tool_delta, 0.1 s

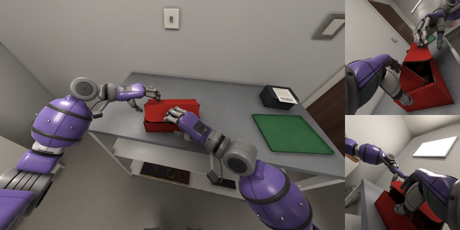R -2 333 247, -56 64 53, -53 -77 37, 50, tips 15 14 124, 21 79 126, 3 79 126, -12 80 122. L -101 339 365, 41 87 29, -85 48 -23, 82, tips 15 2 125, 21 -95 126, 4 -95 125, -12 -96 122. Base. Head 0 48. Camera 442, 0 74 67, 100 0 0

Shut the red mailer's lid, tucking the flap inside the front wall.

R498497504500500500501t500500500i500500500r499500500 L500502501499500500498t500500500i500505501m500500500r500500500
